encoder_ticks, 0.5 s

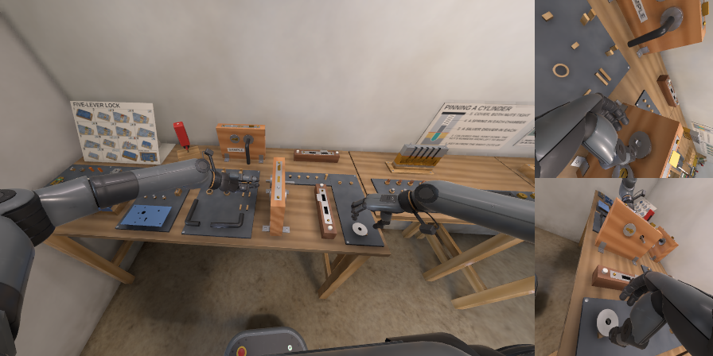R joints -24 99 0 120 115 -33 -44, 432 -369 75, 1 1 -100, 64 77 1, 50, tips 17 14 124, 27 80 124, 6 80 124, -13 40 66. L joints 65 56 -79 93 133 -26 81, 604 6 122, -10 -100 -1, -50 4 86, 37, tips 17 -20 123, 26 -74 124, 6 -73 125, -13 -40 67. Torso joints 704. Base. Camera 131 -6 612, 70 -5 -71, -7 -100 0
1774,3177,2051,3412,3356,1667,1549,50,17,14,124,27,80,124,6,80,124,-13,40,66,2783,2688,1148,3111,3561,1758,2975,37,17,-20,123,26,-74,124,6,-73,125,-13,-40,67,704,0,0,2048

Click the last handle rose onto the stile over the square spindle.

1811,3155,2005,3405,3332,1664,1552,50,17,13,124,27,80,124,6,80,124,-13,40,66,2784,2687,1148,3110,3560,1758,2976,38,17,-19,124,26,-74,124,6,-73,124,-13,-41,66,704,0,0,2048
